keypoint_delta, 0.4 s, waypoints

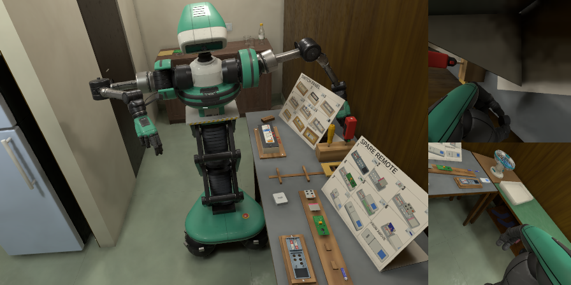R -313 676 1000, 0 100 -1, 48 -1 -88, 66, tips 16 6 125, 23 87 126, 6 87 126, -10 40 66, -21 39 60. L 647 941 1445, 46 89 -6, 45 -17 87, 6, tips 16 -32 124, 16 -60 125, 7 -45 63, -10 -41 57, -22 -41 51. Base. Camera 993, -6 56 83, 99 10 0

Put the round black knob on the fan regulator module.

R500500500498500504503500496t500500500i500500500m500500500r500500500l500500500 L489448537508491467510489480t501486496i502514496m500500500r500498499l500500500 B500500500
